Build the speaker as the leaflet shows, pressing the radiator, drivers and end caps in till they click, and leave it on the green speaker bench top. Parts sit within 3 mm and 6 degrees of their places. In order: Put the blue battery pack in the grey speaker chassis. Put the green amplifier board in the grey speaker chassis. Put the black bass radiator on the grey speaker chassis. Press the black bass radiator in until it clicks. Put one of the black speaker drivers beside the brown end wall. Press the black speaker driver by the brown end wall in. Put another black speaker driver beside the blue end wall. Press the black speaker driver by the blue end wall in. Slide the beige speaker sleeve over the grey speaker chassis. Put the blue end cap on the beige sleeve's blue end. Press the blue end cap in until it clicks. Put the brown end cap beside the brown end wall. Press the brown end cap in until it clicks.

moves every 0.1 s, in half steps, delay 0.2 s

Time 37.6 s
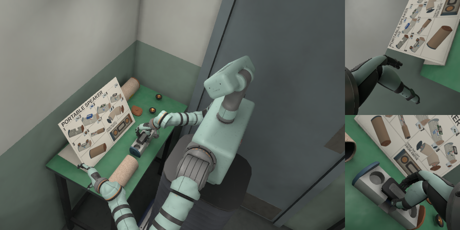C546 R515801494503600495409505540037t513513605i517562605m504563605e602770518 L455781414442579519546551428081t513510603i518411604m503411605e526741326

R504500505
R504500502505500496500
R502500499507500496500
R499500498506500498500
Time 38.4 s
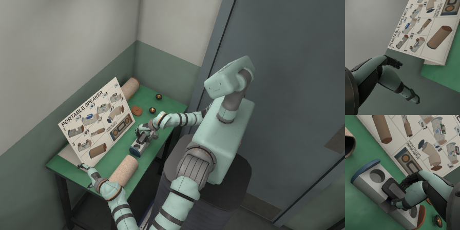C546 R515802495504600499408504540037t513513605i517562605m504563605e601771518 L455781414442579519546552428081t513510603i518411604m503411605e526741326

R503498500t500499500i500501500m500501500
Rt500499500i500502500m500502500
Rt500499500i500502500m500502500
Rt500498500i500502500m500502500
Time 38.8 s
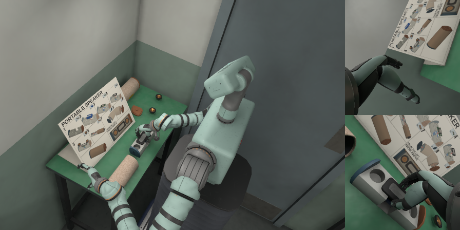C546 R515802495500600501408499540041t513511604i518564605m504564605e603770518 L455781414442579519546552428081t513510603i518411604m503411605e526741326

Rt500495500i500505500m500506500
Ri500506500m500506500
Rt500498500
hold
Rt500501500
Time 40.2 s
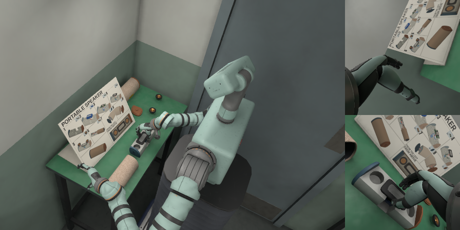C546 R516799494500600500408500540034t513516605i518561605m504562605e603771517 L455781414442579519546552428081t513510603i518411604m503411605e526741326

Ri500499500m500499500
Rt501512497i500490498m500494499
Rt500502500i500499500m500499500
Rt500511497i500493498m500496498
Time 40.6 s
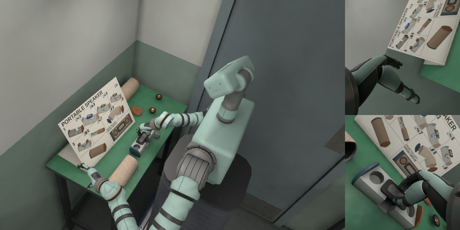C546 R516799494500600500408500540023t513521605i518556605m504557605e603771517 L455781414442579519546551428081t513510603i518411604m503411605e526741326

Rt499496501i500504501m500501500
R501500502
hold
hold
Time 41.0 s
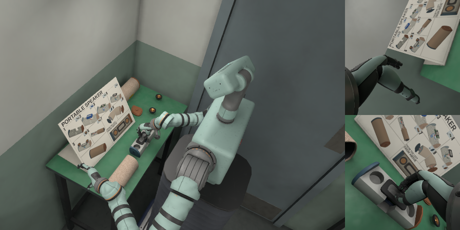C546 R516799494500600500408500540013t513527603i518553605m504554604e603771517 L455781414442579519546551428081t513510603i518411604m503411605e526741326

R503498500
hold
R502500499
R502504499
R501508502
R501512502
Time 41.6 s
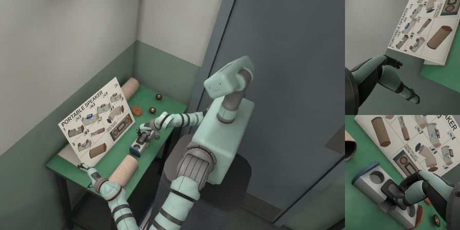C546 R516800494500600500408500540020t512523604i518556605m504555605e603771517 L455781414442579519546551428081t513510603i518411604m503411605e526741326

R503518500
R503522500
R501526502e502496509
hold
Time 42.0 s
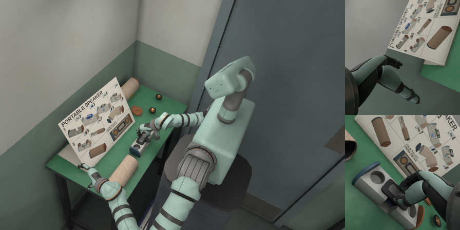C546 R516800494499600500408499540020t512523604i517555605m504555605e603771518 L456781414441579519546552428081t513510603i518411604m503411605e526741326

Rm500501500
R503518503t502500501
R503508503t502497501i501503501m500504501
R501496502t502496501i501503500m500503500
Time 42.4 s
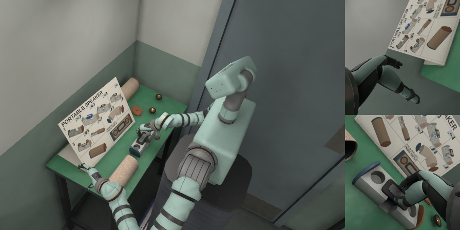C546 R516800494499600500408499540020t512523604i517555605m504555605e603770518 L456780414441579519546552428081t513510603i518411604m503411605e526741326

R501488502i501504500
R501488502t500497500
R503492500t499500500i499500500
Ri499499500
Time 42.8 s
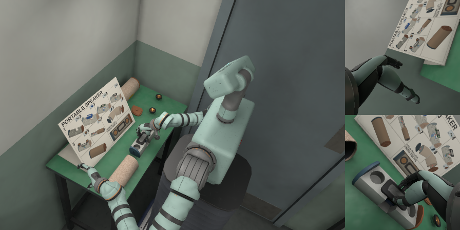C546 R516800494500600500408500540025t514521605i518558605m504558605e603771518 L455781414442579519546551428081t513510603i518411604m503411605e526741326

hold
R503494503
R503474513500502500500
R509456529500506500500t500498499i500502500m500502500
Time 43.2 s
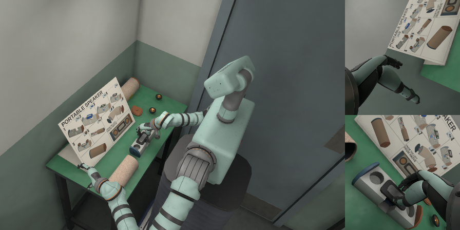C546 R516799494500600500408500540026t513520605i518558605m504558605e603771518 L455781414442579519546552428081t513510603i518411604m503411605e526741326

R516468560500514500500t500492499i500508500m500508500e517492520
R523488590500520500500t500487500i500513500m500513500e531484537
R525498606500522500500t500484500i500516500m500516500e539482541
R525502609500522500500t500488500e539480541
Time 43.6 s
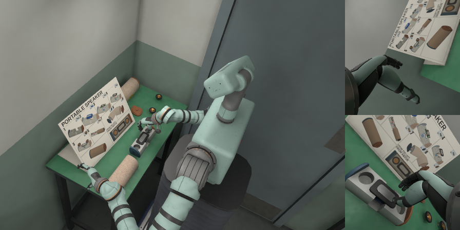C546 R517793501500600500411500545030t513518604i518561605m504561605e604770519 L455781414442579519546552428081t513510603i518411604m503411605e526741326

R527502608500522500500
R525500606501522502500
R525500606503522500500
R527500608502522499500
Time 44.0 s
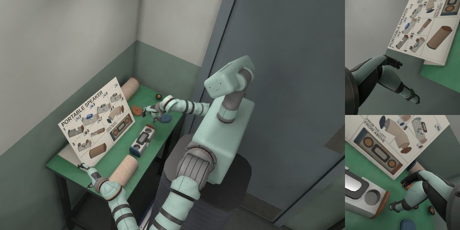C546 R522793525500600499419501559060t513503604i518576605m504576605e613765528 L455781414442579519546551428081t513510603i518411604m503411605e526741326

R525500606500522500500e521474535
R525502606501522502500e517472533
R525502606503522500500
R525500606502522499500
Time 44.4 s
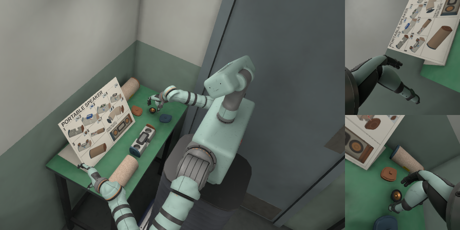C546 R528794549500600499430501572062t513502604i518577605m504577605e618760535 L455781414442579519546551428081t513510603i518411604m503411605e526741326

R524500605500522500500
R522498599501522502500
R521498582503518500500
R516500560502512499500
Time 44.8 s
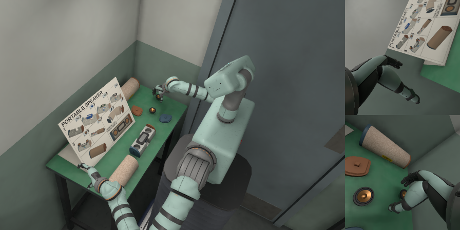C546 R533795573500600499443501582062t513502604i518577605m504577605e620755541 L455781414442579519546551428081t513510603i518411604m503411605e526741326

R507498531
R504496507501502502500
hold
hold
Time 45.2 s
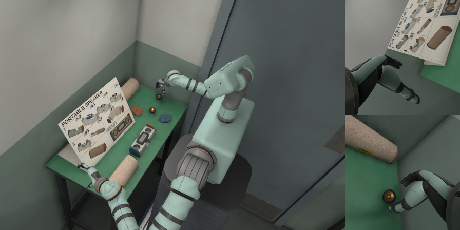C546 R536795586500600499452501587062t513502604i518577605m504577605e619752544 L455781415442579519546551427081t513510603i518411604m503411605e526741326

hold
hold
hold
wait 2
R500516497502500499500
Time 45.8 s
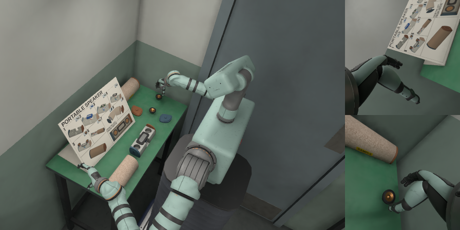C546 R536795586499600500452500588062t513502604i518577605m504577605e619752544 L455781414442579519546551428081t513510603i518411604m503411605e526741326

R499538496
R500542497
R502538499t500504500i500497500m500497500
R502528499t500509500i500492500m500491500
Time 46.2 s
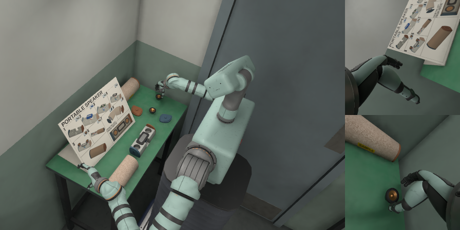C546 R536801586500600500452500588062t513502604i518577605m504577605e618754542 L455781414442579519546551428081t513510603i518411604m503411605e526741326

R502518499t500513500i500488500m500488500
Rt500512500i500488500m500488500
Rt500503500i500499500m500499500
Rt500506500i500497500m500499500
